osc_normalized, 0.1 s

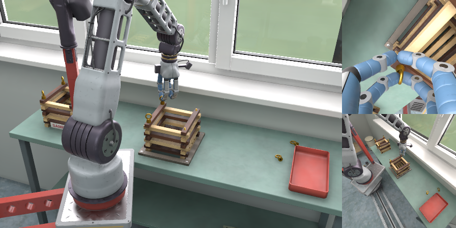R 539 406 879, -6 -1 -100, 29 -96 -1, 0, tips 18 -9 143, 18 6 142, -18 8 145, -18 -5 144. Base. Camera 485 -894 1584, 5 86 -52, 100 -5 0

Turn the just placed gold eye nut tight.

[-0.015, 0.020, 0.021, 0.019, -0.020, 0.355, 0.79, 0.000, 0.000, 0.000, 0.000, 0.000, 0.000, 0.000, 0.010, 0.001, 0.000, -0.018, 0.004, 0.000, 0.000, 0.000]
